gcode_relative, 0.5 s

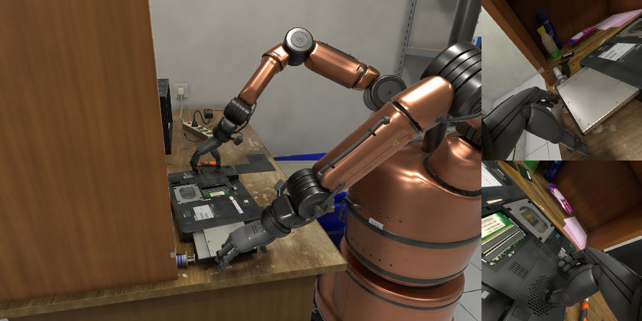R 603 -273 45, -2 0 -100, 98 -17 -2, 49, tips 12 8 104, 17 69 105, 3 71 105, -10 73 102. L 624 126 28, -2 -32 -95, -100 5 1, 81, tips 13 10 103, 15 -92 103, 3 -89 105, -11 -90 102. Camera 804 627 483, -30 -86 -40, -94 33 0

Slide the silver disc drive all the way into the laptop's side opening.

T1 G91 G1 X-0.1 Y-0.3 Z0.0 A0.0 B0.0 C0.0 S52.4
T2 G91 G1 X0.1 Y-4.3 Z0.1 A-0.3 B0.2 C0.0 S80.6
T2 M100 (index) 2.7 3.2 1.1
